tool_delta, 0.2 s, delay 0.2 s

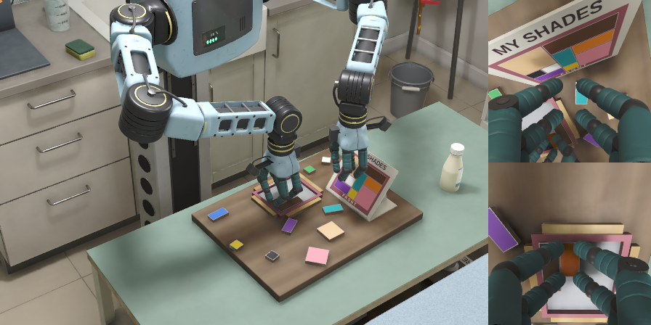R 86 1104 1326, 1 100 -1, -61 1 79, 8, tips 19 -13 131, 19 11 130, -19 11 130, -19 -12 130. L 237 1037 1335, 0 100 0, 25 0 -97, 12, tips 19 14 131, 19 -14 131, -19 -14 131, -19 15 131. Base. Camera 1154, 0 61 80, 100 0 0

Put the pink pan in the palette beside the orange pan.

R510460471500500483528t500487500i500515501m500515501r500486501 L500500500500500500501t500500500i500500500m500500500r500500500
